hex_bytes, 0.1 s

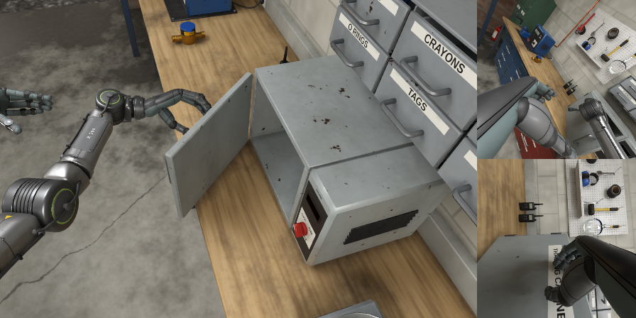R -91 739 721, 80 52 -30, 52 -35 78, 48, tips 18 23 148, 25 88 149, 5 89 149, -15 89 145, -33 92 130. L -523 664 671, 95 24 -20, -17 -13 -98, 114, tips 18 13 147, 25 -124 148, 5 -124 149, -15 -125 145, -33 -123 122. Camera 1867, 3 78 62, 100 -3 0

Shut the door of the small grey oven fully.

79F8458C87E781E89993E800800800800800800800800800800800800800800800800800800800800800000800800800800800800800800800800800800800800800
